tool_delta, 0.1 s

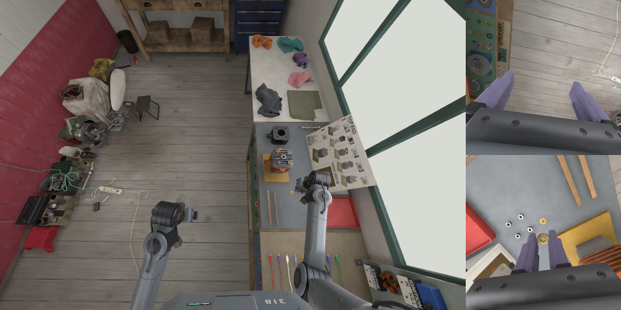R 363 852 167, 0 100 0, -94 0 34, 20. L -203 720 26, 0 100 0, -100 0 -3, 94. Base. Head -2 66. Camera 1008, 0 92 40, 100 0 0

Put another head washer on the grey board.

R513491557500500495497 L500500500 B500500500
